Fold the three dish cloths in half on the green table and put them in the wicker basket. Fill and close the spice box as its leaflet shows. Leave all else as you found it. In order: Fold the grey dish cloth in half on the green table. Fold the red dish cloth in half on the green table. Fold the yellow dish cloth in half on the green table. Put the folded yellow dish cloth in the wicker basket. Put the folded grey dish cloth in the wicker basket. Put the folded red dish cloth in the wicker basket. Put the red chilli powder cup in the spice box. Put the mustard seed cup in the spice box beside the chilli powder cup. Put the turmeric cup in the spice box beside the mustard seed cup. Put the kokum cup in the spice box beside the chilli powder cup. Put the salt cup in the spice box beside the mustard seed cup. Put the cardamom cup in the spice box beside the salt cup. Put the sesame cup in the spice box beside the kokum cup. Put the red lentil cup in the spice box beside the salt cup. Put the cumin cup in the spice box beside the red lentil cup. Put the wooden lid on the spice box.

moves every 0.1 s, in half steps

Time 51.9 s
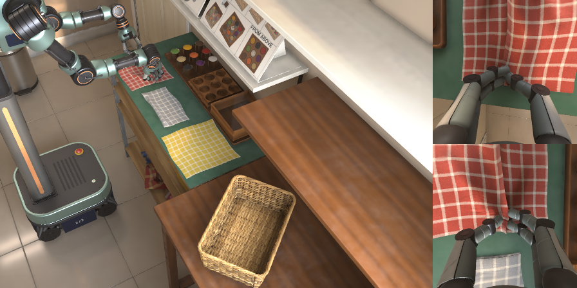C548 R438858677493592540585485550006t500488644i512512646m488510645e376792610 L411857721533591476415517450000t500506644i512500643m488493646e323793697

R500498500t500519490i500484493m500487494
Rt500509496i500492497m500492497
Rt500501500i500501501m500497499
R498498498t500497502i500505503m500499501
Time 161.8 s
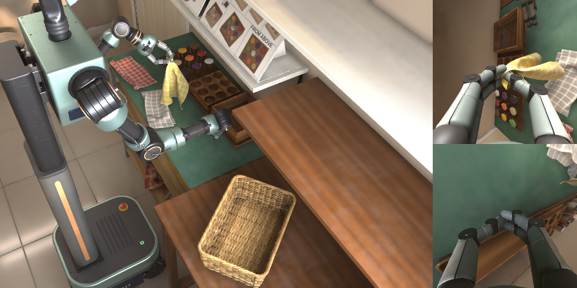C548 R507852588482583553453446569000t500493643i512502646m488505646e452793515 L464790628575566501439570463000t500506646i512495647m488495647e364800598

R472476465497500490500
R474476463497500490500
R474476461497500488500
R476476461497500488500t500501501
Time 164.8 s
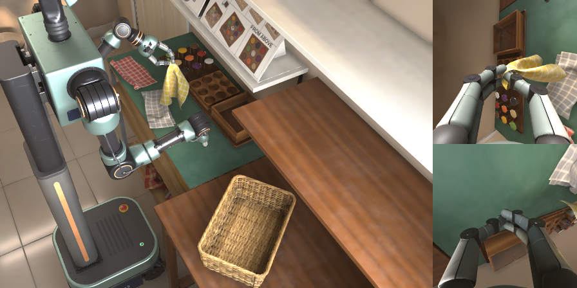C548 R498842565500588548447459574000t500494644i512502646m488505646e429800499 L466791625575566498438570465000t500506646i512495647m488495647e365800597

B483474454
B478467442
B475463435
B475463434
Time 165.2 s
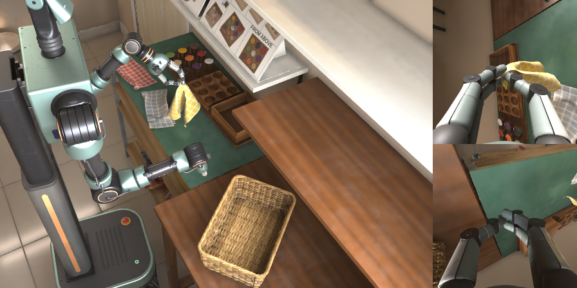C548 R500842525508587548461459582000t500494644i512502646m488505646e421800476 L479790589574566485433570477000t500506646i512495647m488495647e374800582

B476465437
B480470447
B485477458
B491487475
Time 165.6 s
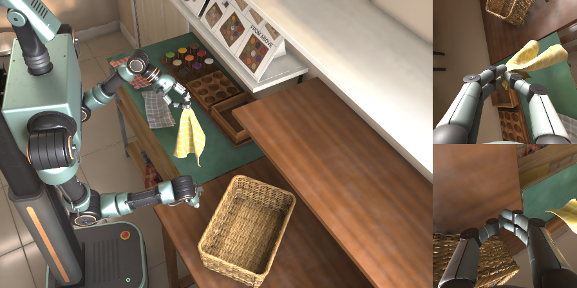C548 R496842493516587547473458587000t500494644i512502646m488505646e410800454 L485790560571566475430571487000t500506646i512495647m488495648e381800567

Li500512494
Lm500514493
hold
hold
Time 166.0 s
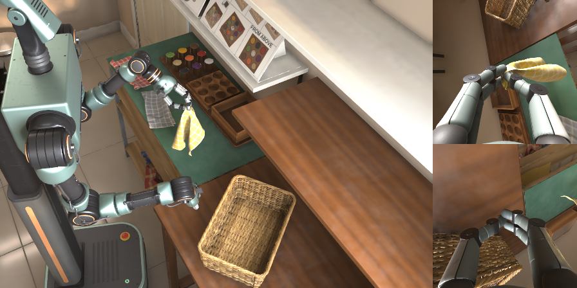C548 R496842494516587546474459587000t500494644i512502646m488505646e408800453 L485791561571566474430570487000t500506646i512495647m488495647e381800566

hold
hold
hold
hold
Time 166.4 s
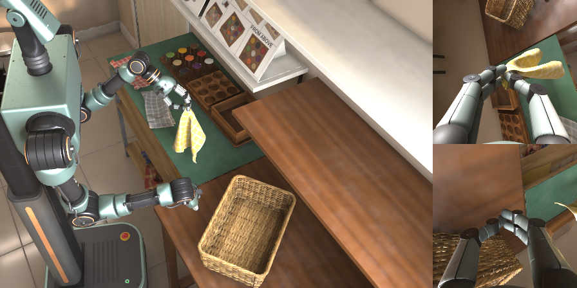C548 R495842493516587546474459587000t500494644i512502646m488505646e408800453 L485790560571566474430570487000t500506646i512495647m488495647e381800566

hold
hold
L500498500498498502500
L504498498494498503500
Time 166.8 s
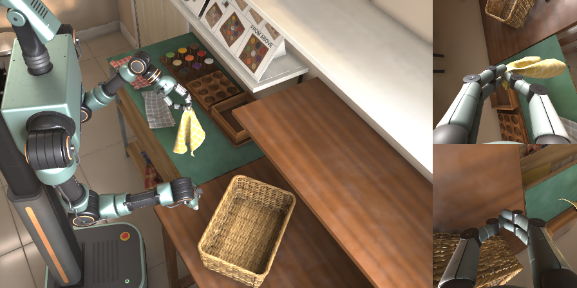C548 R496842493516587546474459587000t500494644i512502646m488505646e408800453 L485790560571566474430570485000t500506646i512495647m488495647e381800566

L506498499491498505500
L508498501491496505500
L510498499491496505500
L510498497491498505500
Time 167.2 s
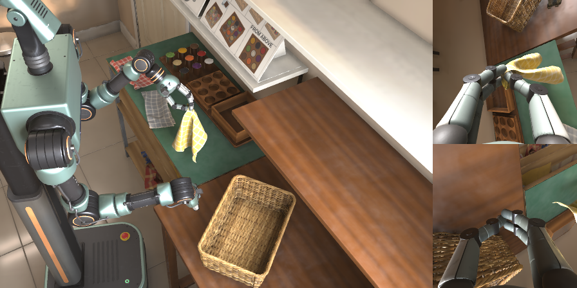C548 R496842493516587546474459587000t500494644i512502646m488505646e408800453 L487790560569567472428566480000t500506646i512495647m488495647e385800569

L510498497489498505500
L510498497489496505500
L511498495489496505500
L513498493489496507500
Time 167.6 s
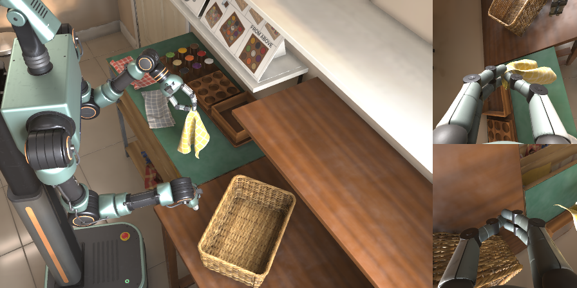C548 R496842493516587546474459587000t500494644i512502646m488505646e408800453 L490790559566567468425561473000t500506646i512495647m488495647e388800571

L515498492489496507500
L515498492487496507500
L515498490487494507500
L515500490487494507500
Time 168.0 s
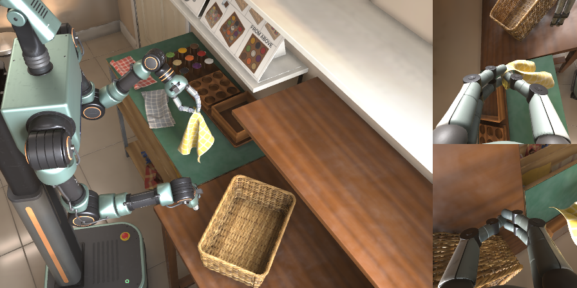C548 R496842493516587546474459587000t500494644i512502646m488505646e408800453 L494790557564568464423553464000t500506646i512495647m488495647e394799570

L517500488487496507500
L517500488487496509500
L518498486485494508500
L518498484485494506500
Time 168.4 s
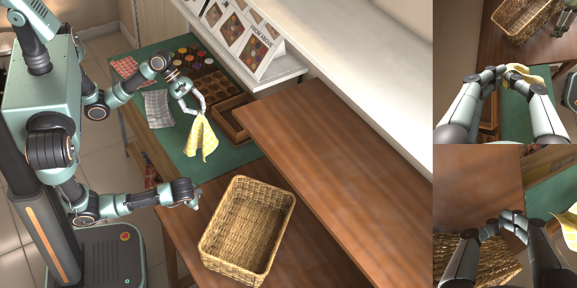C548 R496842493516587546474459587000t500494644i512502646m488505646e408800453 L498791554561567459422544456000t500506646i512495647m488495647e399798568

L522500482485498504500
L524502479485502504500
L527502471486504502500
L532502465486504502500
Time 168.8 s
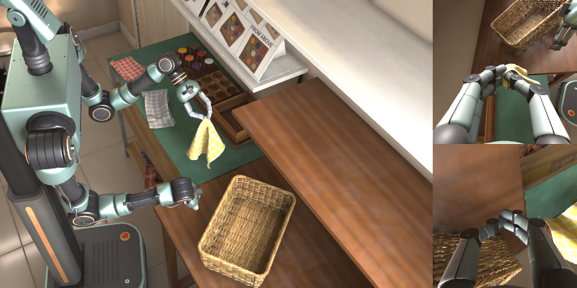C548 R496842493516587546474459587000t500494644i512502646m488505646e408800453 L503791550559565452420538453000t500506646i512495647m488495647e404797565

L534504462486504502500
L534506462486504502500
L530506467486504502500
L525508473486504502500
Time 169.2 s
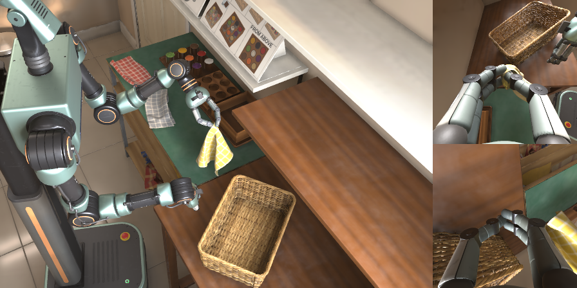C548 R496842493516587546474459587000t500494644i512502646m488505646e408800453 L512793541555560442418530452000t500506646i512495647m488495647e410795561

L516510484486504502500
L507514495490502503500
L497520506496500504500
L490528515
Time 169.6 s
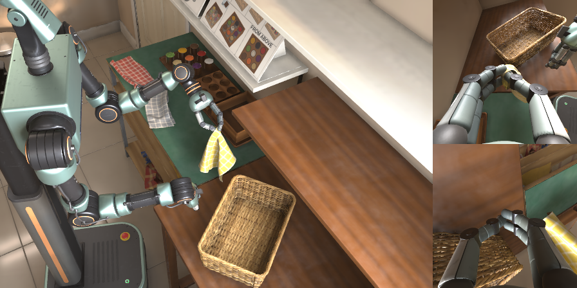C548 R496842493516587546474459587000t500494644i512502646m488505646e408800453 L513797540553558438416525451000t500506646i512495647m488495647e411795562

L485536523500500504500
L481540524502500504500
L481540526502498504500
L483536526502498504500
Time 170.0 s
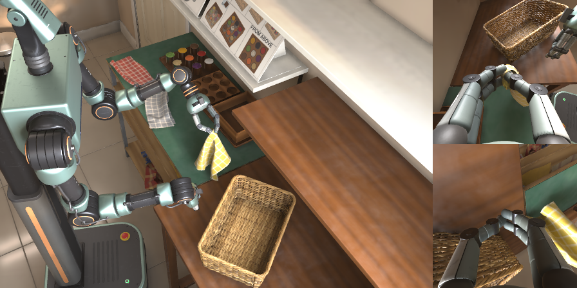C548 R496842493516587546474459587000t500494644i512502646m488505646e408800453 L510806546552560439416522451000t500506646i512495647m488495647e406797567

L483534524504498504500
L486530521504500504500
L489520513
L495506506502500500500
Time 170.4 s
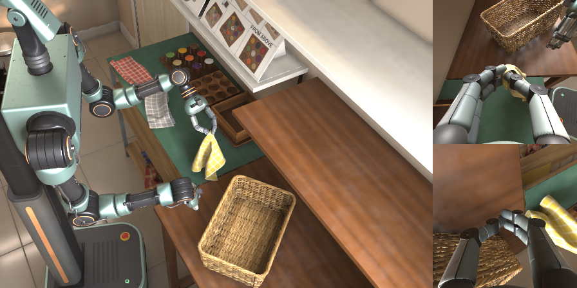C548 R496842493516587546474459587000t500494644i512502646m488505646e408800453 L508812549550562440415521451000t500506646i512495647m488495647e403797571

L498498500
hold
hold
hold
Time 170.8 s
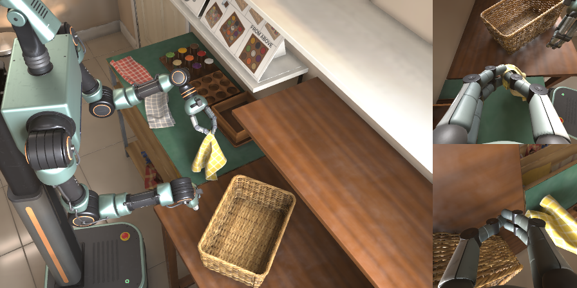C548 R496842493516587546474459587000t500494644i512502646m488505646e408800453 L508812549550562440415522451000t500506646i512495647m488495647e403797571

L491512511502500502500
L486526521504498504500
L483532526504498504500
L483532526504498504500
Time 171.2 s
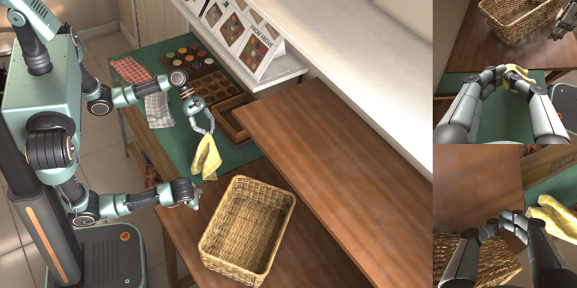C548 R496842493516587546474459587000t500494644i512502646m488505646e408800453 L505817554549565442415521451000t500506646i512495647m488495647e400797574

L481532526504498504500
L481530526504500504500
L483528526504500504500
L483530526506498505500
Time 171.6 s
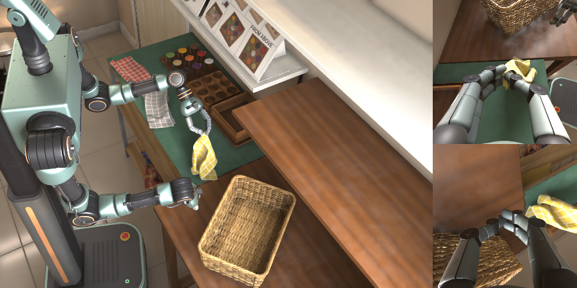C548 R496842493516587546474459587000t500494644i512502646m488505646e408800453 L502825560547569445415519451000t500506646i512495647m488495647e397797578

L483530526
L483528526504500502500
L483526526504500504500
L483526524504498504500
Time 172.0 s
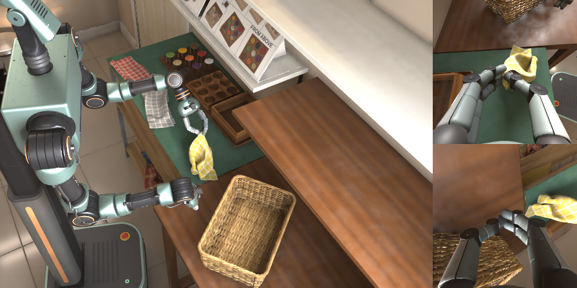C548 R496842493516587546474459587000t500494644i512502646m488505646e408800453 L498831566546571447415518451000t500506646i512495647m488495647e394797582

L483526524506498505500
L481524524506498505500
L483524526506498505500
L483524526504500504500
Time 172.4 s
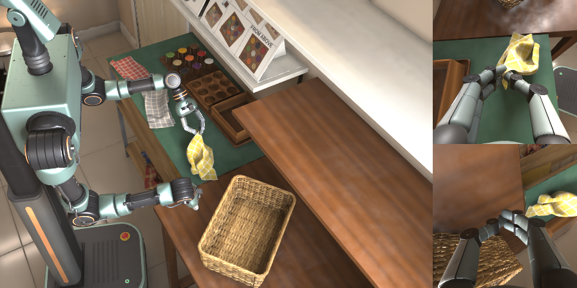C548 R496842493516587546474459587000t500494644i512502646m488505646e408800453 L495837572544575450415517450000t500506646i512495647m488495647e391797585

L483524524504500504500
L483524524506498505500
L483522524506498503500
L483522524506500503500
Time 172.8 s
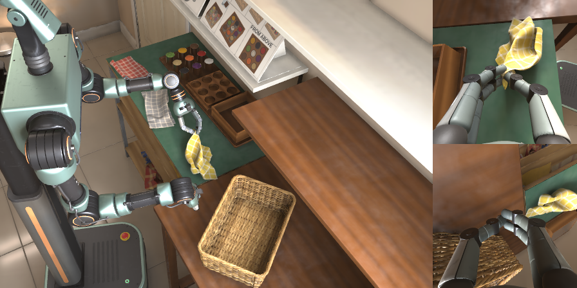C548 R496842493516587546474459587000t500494644i512502646m488505646e408800453 L492843577542578453415516450000t500506646i512495647m488495647e389796588

L483522524506500505500
L485520523504498504500
L485518525504498504500
L483516524506500505500
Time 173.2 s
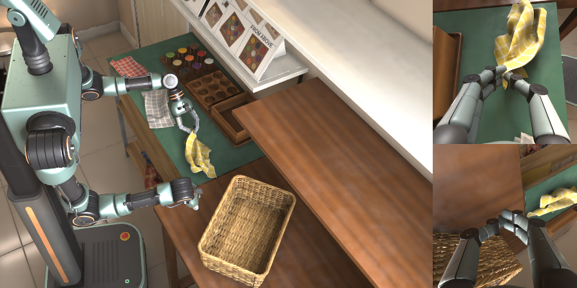C548 R496842493516587546474459587000t500494644i512502646m488505646e408800453 L489847583540580456414515450000t500506646i512495647m488495647e388795591

L483514522506500503500
L484514520504498502500
L486514521504498504500
L486512521504500504500
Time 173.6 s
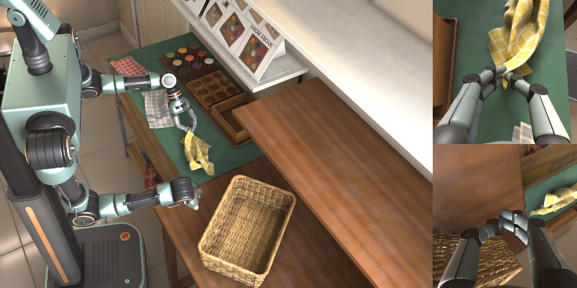C548 R496842493516587546474459587000t500494644i512502646m488505646e408800453 L485851588538583458414514450000t500506646i512495647m488495647e386794593

L486510521504500502500
L486508521504500502500
L486508521
L488506519504498500500
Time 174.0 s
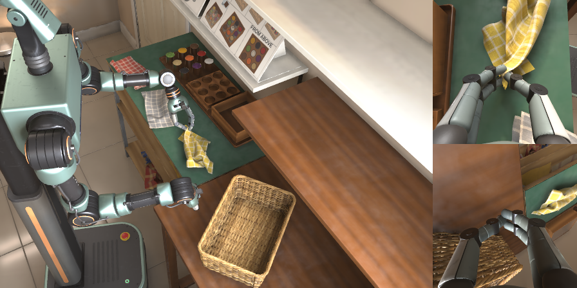C548 R496842493516587546474459587000t500494644i512502646m488505646e408800453 L483853592536584460414513450000t500506646i512495647m488495647e385793596

L488506517504498500500
L488504517504500502500
L486506517
L488504515502500500500
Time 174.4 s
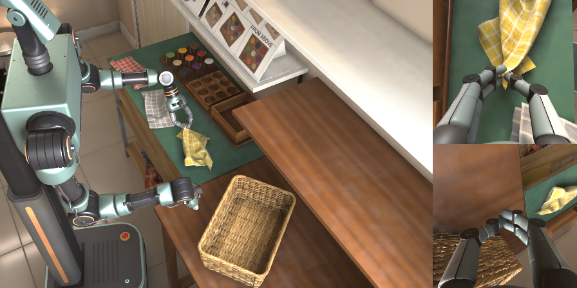C548 R496842493516587546474459587000t500494644i512502646m488505646e408800453 L480855596536585462414514450000t500506646i512495647m488495647e384792598

L493502509502500500500
hold
hold
hold
hold
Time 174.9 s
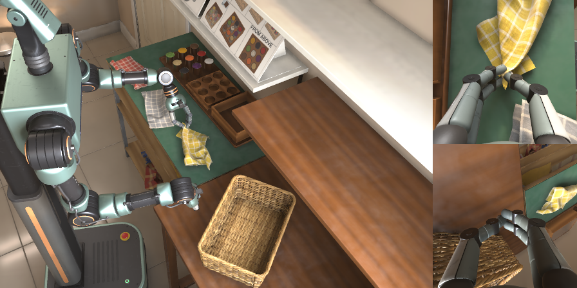C548 R496842493516587546474459587000t500494644i512502646m488505646e408800453 L480855597535586463414514451000t500506646i512495647m488495647e383792599

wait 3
L500498496
L503498492 B500500502
L505498490500502500500 B500500505
L507498487 B500500507
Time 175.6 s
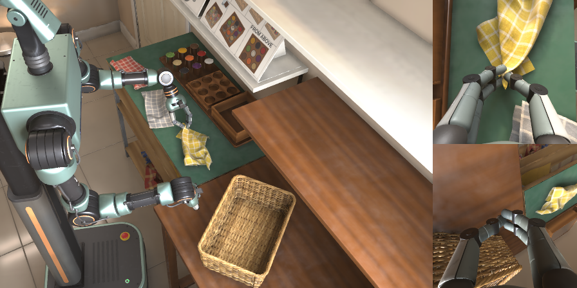C548 R496842494516587546473459587000t500494644i512502646m488505646e409800453 L480855597536586463414514450000t500506646i512495647m488495647e383792598

L512498485500504500500 B500501509
L514496481500504500500 B500501512
L519498478500506500500 B500501514
L519498474500506500500 B500501515
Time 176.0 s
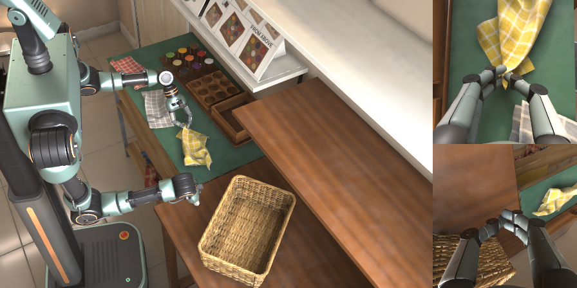C548 R496842498514587547471459586000t500494644i512502646m488505646e410800455 L480855597536586463414514450000t500506646i512495647m488495647e384794595

L523496470500506500500 B500501517
L524498468500508500500 B499501519
L526498467500508500500 B499501520
L526498467502508500500 B500501521
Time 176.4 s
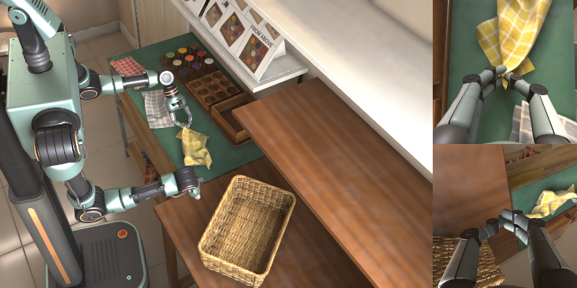C548 R495842505511587547465459584000t500494644i512502646m488505646e412800457 L480855597535586462414513450000t500506646i512495647m488495647e385795591

L530498463502510500500 B500501523
L530498463500510500500 B500501523
L530498463500508500500 B500501523
L530498461500508500500 B500501524
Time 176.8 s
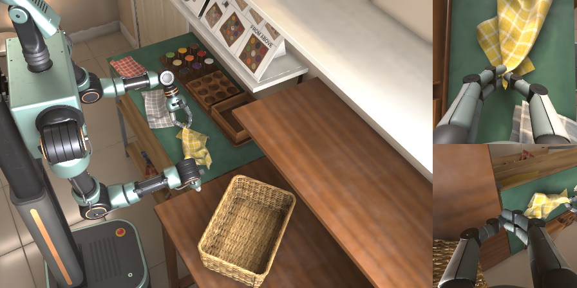C548 R495842514508587548460459582000t500494644i512502646m488505646e415800460 L480855597535586463414514450000t500506646i512495647m488495647e387795587

L530498461500510500500 B499501524
L530496463500510500500 B499501523
L528498463500510500500 B500501523
L528498465500508498500 B500501522
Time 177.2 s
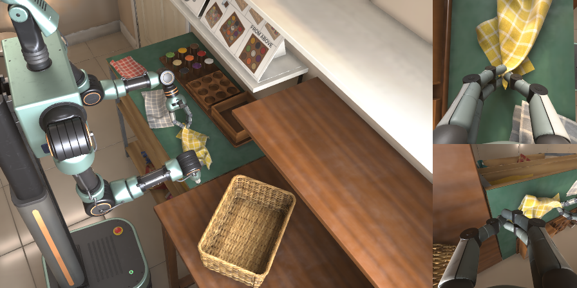C548 R493842523505587548454459579000t500494644i512502646m488505646e418800463 L480855597535586463414514451000t500506646i512495647m488495647e389795584

L528498467500508500500 B500501521
L526496469500508500500 B499501519
L523498470500506500500 B500501518
L521498472500506500500 B500501517
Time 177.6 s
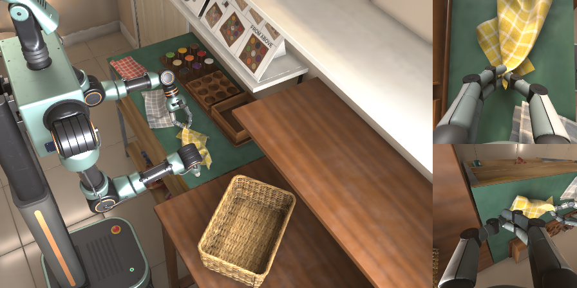C548 R492842530502587549449459576000t500494644i512502646m488505646e420800466 L480855597535586463414514450000t500506646i512495647m488495647e390794581

L519498476500506500500 B500501515
L514498481500506500500 B499501512
L512496485 B500501510
L507498487500502500500 B500500508
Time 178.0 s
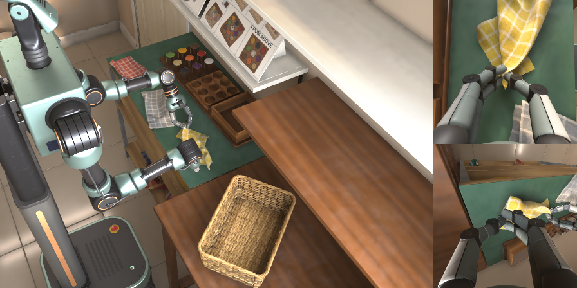C548 R490842535500587549446459574000t500494644i512502646m488505646e421800469 L480855597535586462414513450000t500506646i512495647m488495647e391792580

L505498490500502500500 B500500506
L505498494
hold
hold
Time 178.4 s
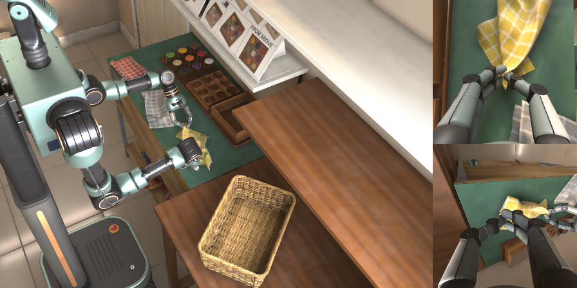C548 R490842537499587549446459573000t500494644i512502646m488505646e421800469 L480855597535586462414513450000t500506646i512495647m488495647e391792580

hold
R500498500500506504500t500499500i500501500m500501500
R502498502497512506500t500491501i500510501m500509501
R504496502497516508500t500479501i500522501m500520501
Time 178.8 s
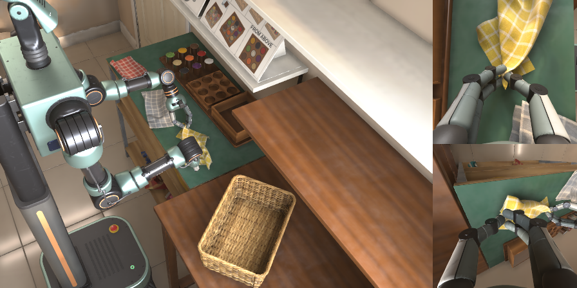C548 R490842537499588548450458576000t500492645i512504646m488507646e422800470 L480855597535586462414513450000t500506646i512495647m488495647e391792580

R506496503497518510500t500476501i500524501m500524501
R506498503497518510500t500482500i500520500m500518500
R506498505497520512500t500491500
R506496505497522512500
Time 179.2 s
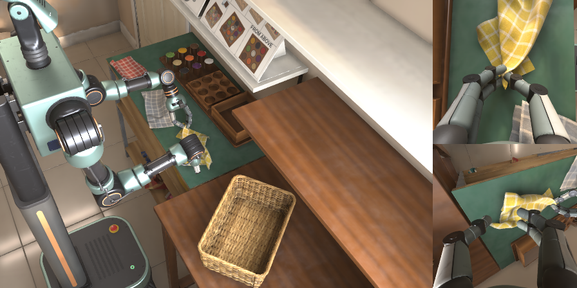C548 R492842538499589546467456584044t500468646i512529647m488529647e423800472 L480855597535586462414513450000t500506646i512495647m488495647e391792580

R508496505497524512500
R508496505496526514500
R508496505494526515500
R508496505494526515500t500501500
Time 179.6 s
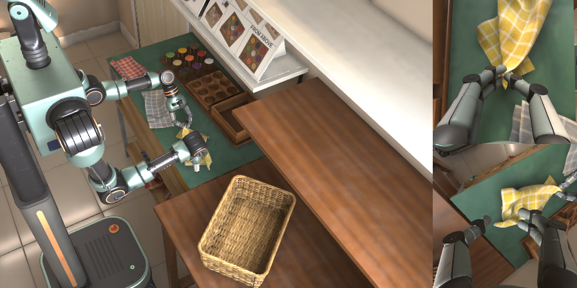C548 R494841539498590543488457590046t500468646i512530647m488530647e426799474 L480855597535586462414513450000t500506646i512495647m488495647e391792580

R508496505496528514500
R510496505496528514500
R509496507494528515500
R509496507494528515500
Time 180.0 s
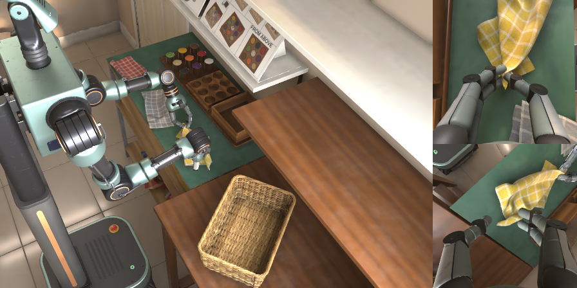C548 R496841541496591540512460591045t500469646i512530647m488530647e429798477 L480855597535586462414513450000t500506646i512495647m488495647e391792580

R510496505494530515500
R510496505494530515500
R510496505496530516500
R510496505496530516500
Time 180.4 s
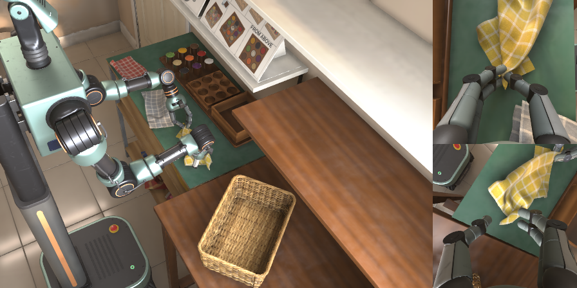C548 R498840542494592538537467587045t500469646i512530647m488530647e433797479 L480855597535586462414513450000t500506646i512495647m488495647e391792580

R510496505496530516500
R508496505494528515500
R508496505494528515500
R508496505496526516500
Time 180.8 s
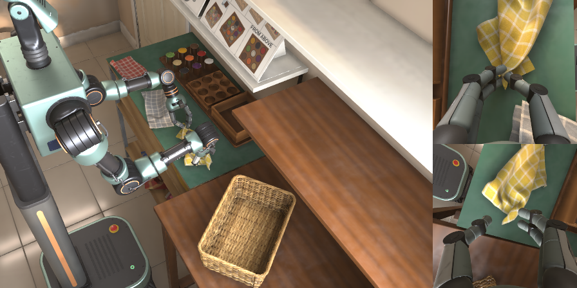C548 R500840543491593536558475578045t500469646i512530647m488530647e437796481 L480855597535586462414513450000t500506646i512495647m488495647e391792580

R510496505496526514500
R510496505496526514500
R508496505496524514500
R506496503497522512500
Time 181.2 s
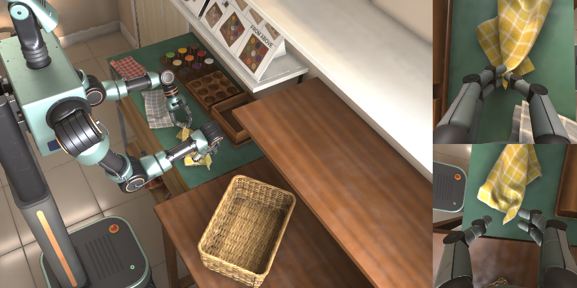C548 R502840544488593535572483568045t500469646i512530647m488530647e441794483 L480855597535586462414513450000t500506646i512495647m488495647e391792580

R506498503497520512500
R506496503497520510500
R504496502497518510500
R504498502497516510500
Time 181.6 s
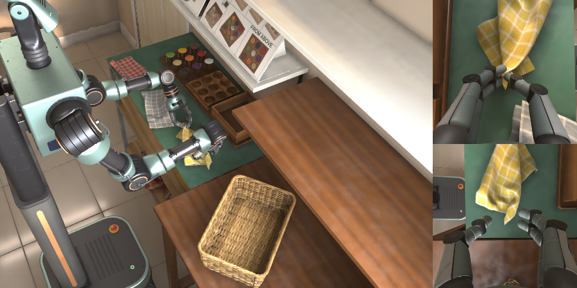C548 R504839545486593535583492555045t500469646i512530647m488530647e444793483 L480855597535586462414513450000t500506646i512495647m488495647e391792580

R504498502497514508500
hold
hold
hold
